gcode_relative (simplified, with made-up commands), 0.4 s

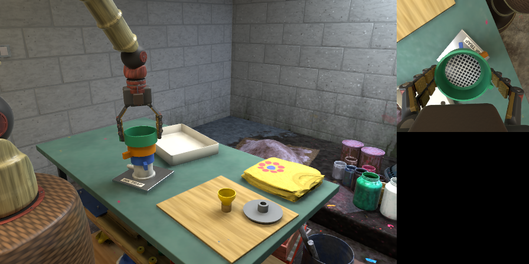R 520 19 166, 0 0 -100, -72 69 0, 113. Camera -223 -665 539, 81 48 -34, 51 -86 -1

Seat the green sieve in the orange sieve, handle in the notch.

G91 G1 X0.0 Y-0.1 Z-0.3 A0.0 B0.1 C0.5 S129.7
